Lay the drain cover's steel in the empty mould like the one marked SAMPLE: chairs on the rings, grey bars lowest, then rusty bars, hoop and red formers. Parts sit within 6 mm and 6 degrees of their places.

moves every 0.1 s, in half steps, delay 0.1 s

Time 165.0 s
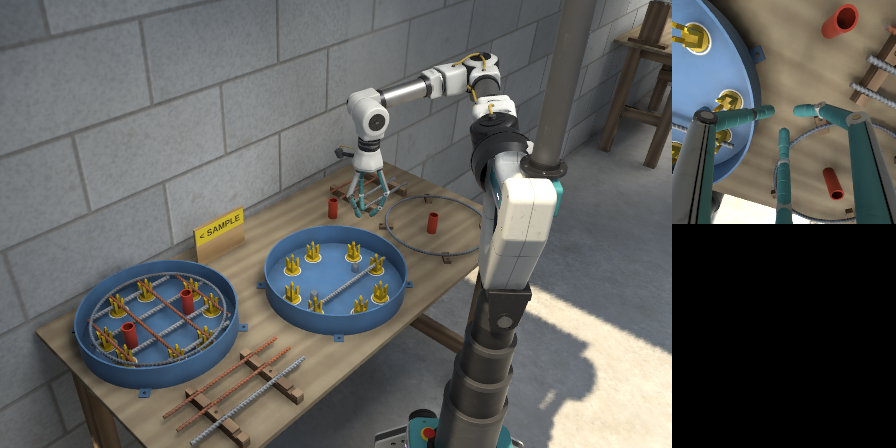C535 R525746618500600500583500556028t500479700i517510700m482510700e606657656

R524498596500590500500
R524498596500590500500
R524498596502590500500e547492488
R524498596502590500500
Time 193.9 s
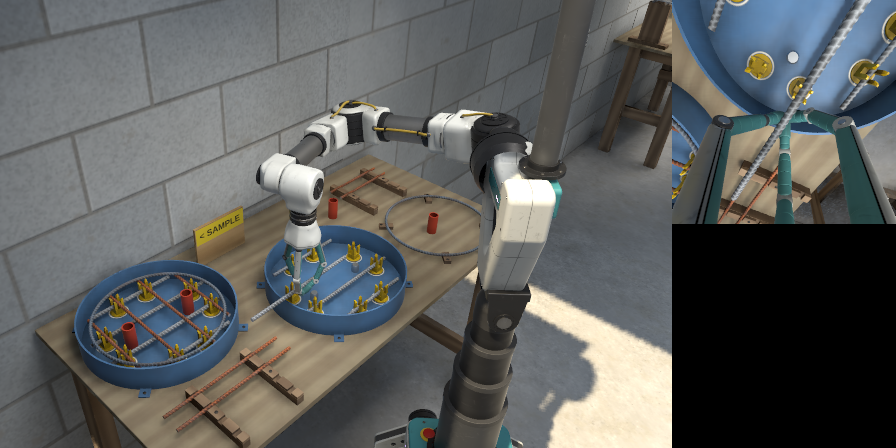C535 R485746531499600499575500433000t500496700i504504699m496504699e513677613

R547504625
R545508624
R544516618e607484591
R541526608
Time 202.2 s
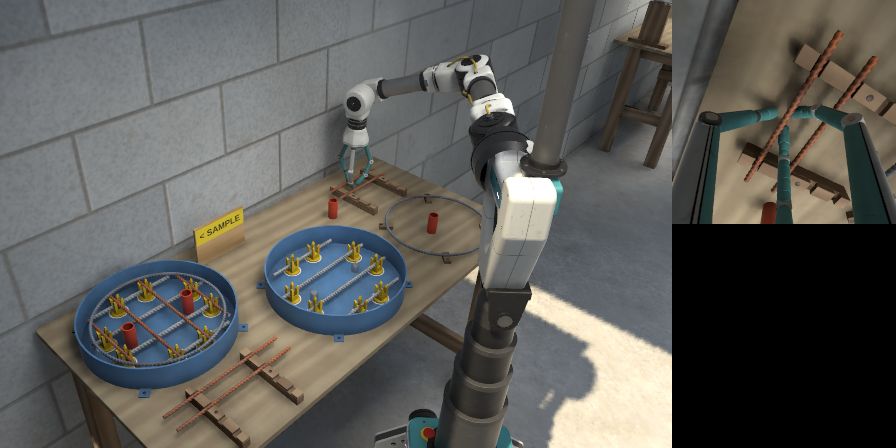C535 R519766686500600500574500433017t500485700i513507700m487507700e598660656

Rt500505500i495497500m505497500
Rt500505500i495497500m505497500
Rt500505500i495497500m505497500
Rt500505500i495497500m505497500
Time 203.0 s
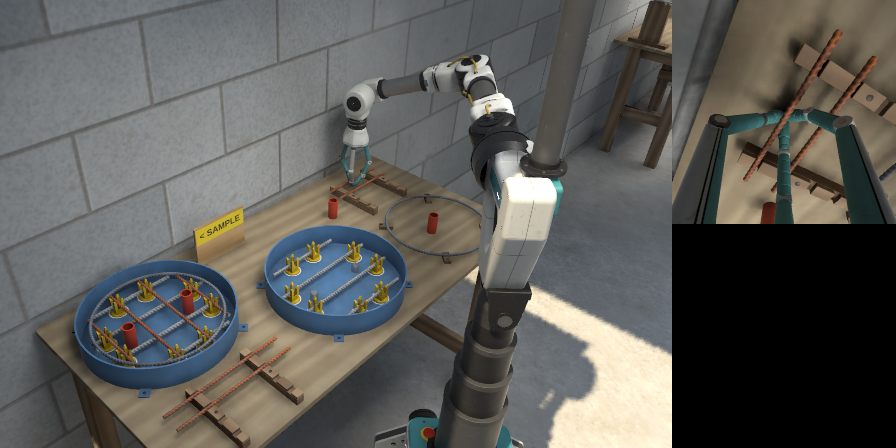C535 R519765686500600500574500433000t500494699i505503700m495503700e599660656

R501438484500496500500t500515494i481489491m519489491
R505420468500492500500
R507418438500480500500e534492497
R508430412502470500500
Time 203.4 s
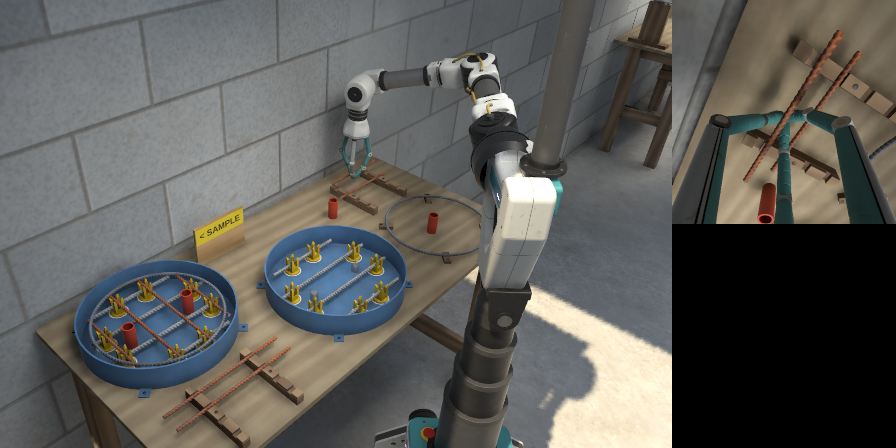C535 R519754681500600500577500437000t500495699i504503700m496503700e603657656

R506450402502462502500
R506466404502458502500
R508478408500456502500
R508486410500456502500
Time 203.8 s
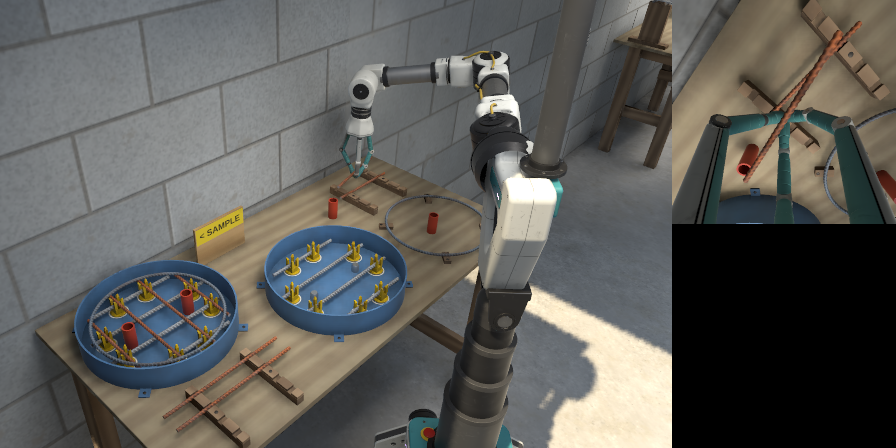C535 R520747667498600502589502454000t500495699i504503700m496503700e608656655

R508490410500456502500
R508492408500456502500
R508492410500456502500e510502499
R508494410500456504500e504504498
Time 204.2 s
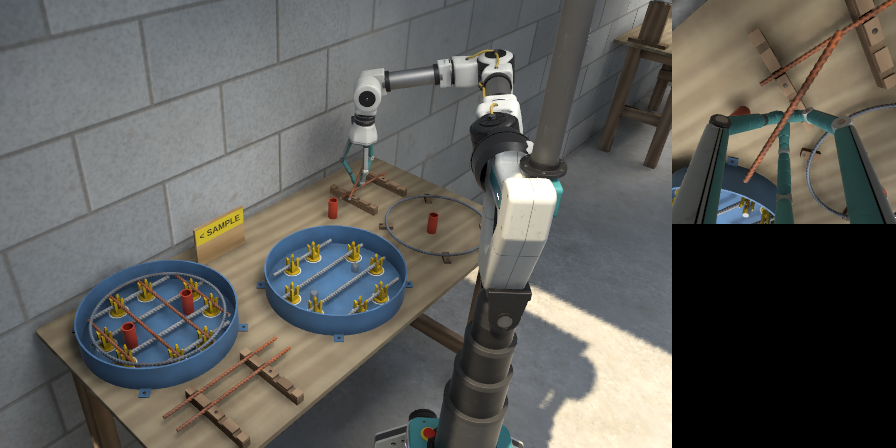C535 R521746651497600501598504480000t500495699i504503700m496503700e611655655

R506496410500458504500e504504500
R508498410500458502500e498502500
R508498410498456502500
R508498410498456502500
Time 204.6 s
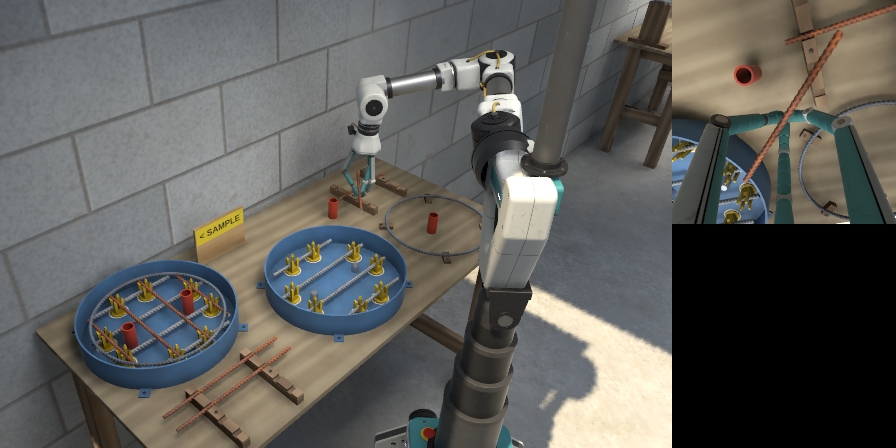C535 R522746636494600501600506506000t500495699i504503700m496503700e612655655

R506496412498456504500
R508496412498456504500
R508498412498456502500
R508498410498456502500
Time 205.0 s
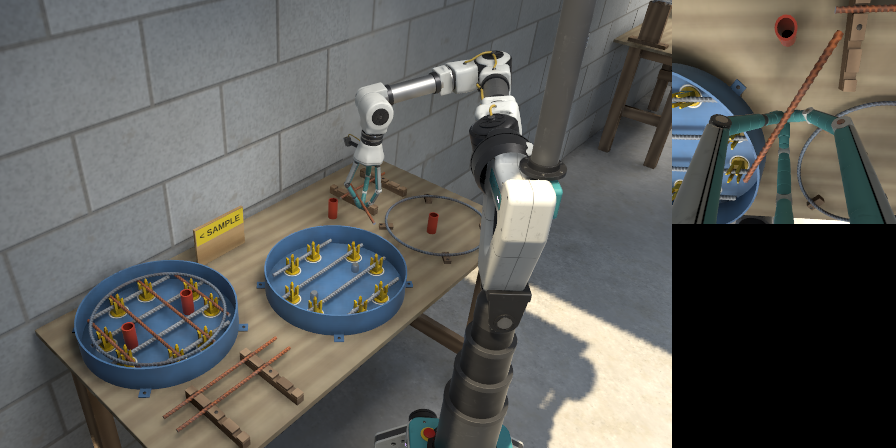C535 R523746620493600498594507533000t500495699i504503700m496503700e609656655

R506500410498456502500
R508502410498456504500
R506506404498456502500
R507510398498458502500
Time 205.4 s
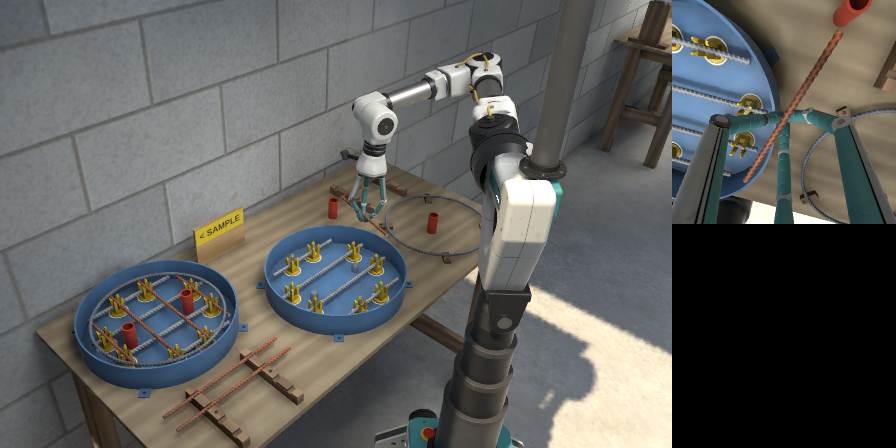C535 R524747605492600495582509557000t500495699i504503700m496503700e603658656

R507518392498466502500
R507526398498474502500
R507536422498484502500
R504540454e460514499
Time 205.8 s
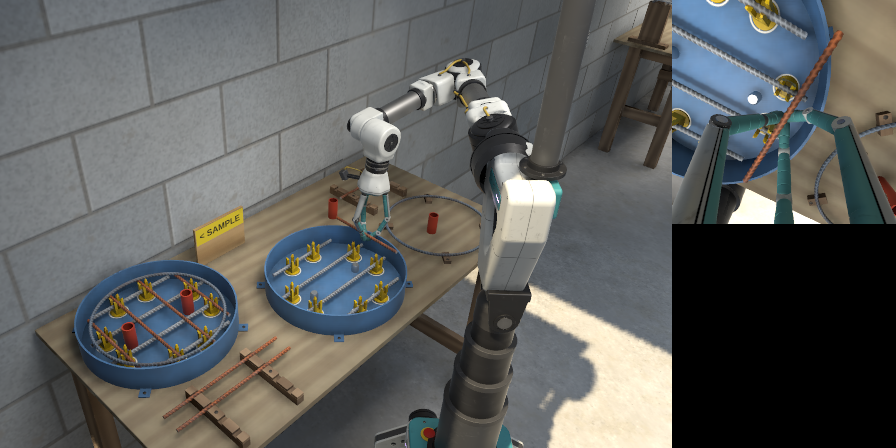C535 R525750586493599492568510572000t500495699i504503700m496503700e590662657

R504530480
R503512492500500500500
hold
hold
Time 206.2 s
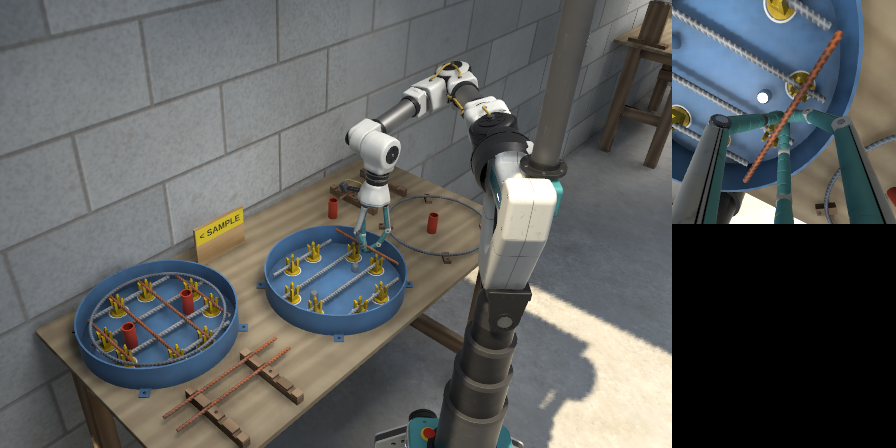C535 R525756583493599492567511574000t500495699i504503700m496503700e584665656

hold
hold
hold
R502498500
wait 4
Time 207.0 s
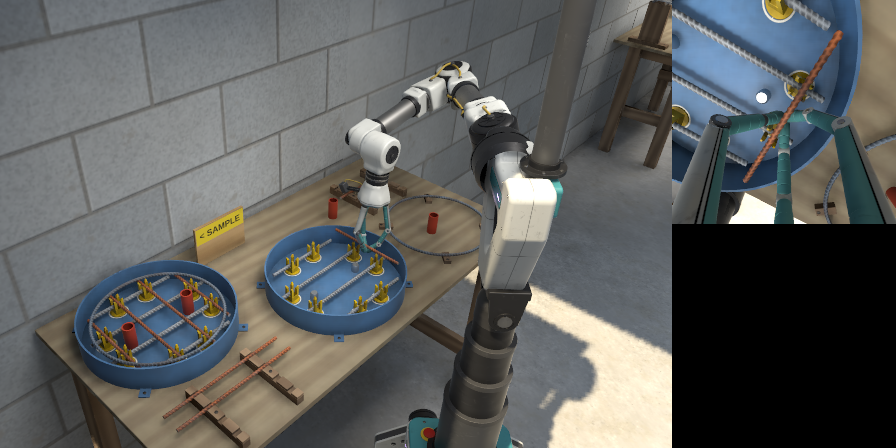C535 R525756583493599492567511574000t500495699i504503700m496503700e585665656

R504506498
R504516498
R504526498
R502530496
R500528498
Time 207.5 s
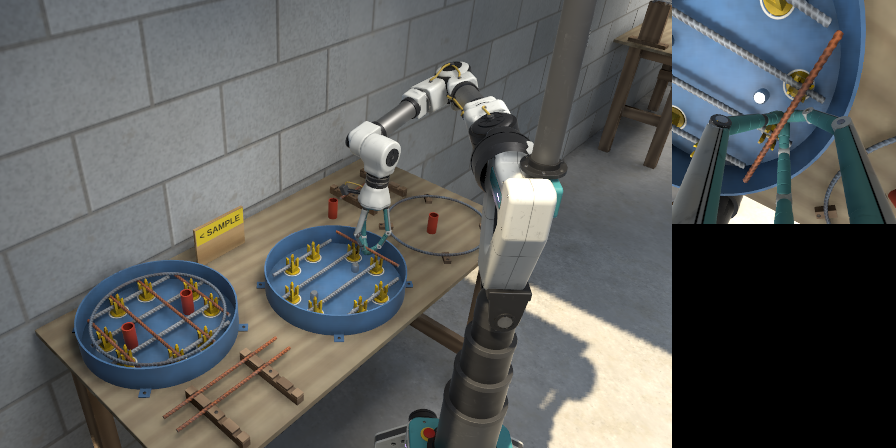C535 R526759583493599492567511574000t500495699i504503700m496503700e584665656

R502524496
hold
R502504496
hold
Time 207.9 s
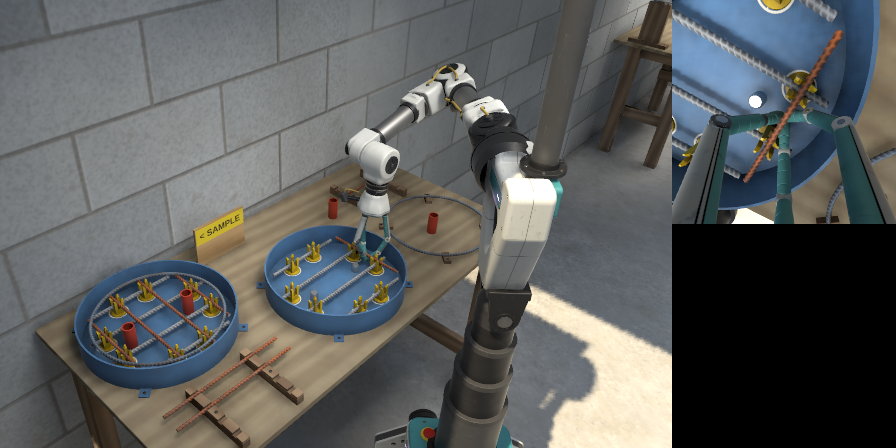C535 R526763583493599492567511574000t500495699i504503700m496503700e583666656

hold
R500498498t500511495i484491492m516491492
Rt500500498i496497496m504497496
Rt500489500i509505499m491505499
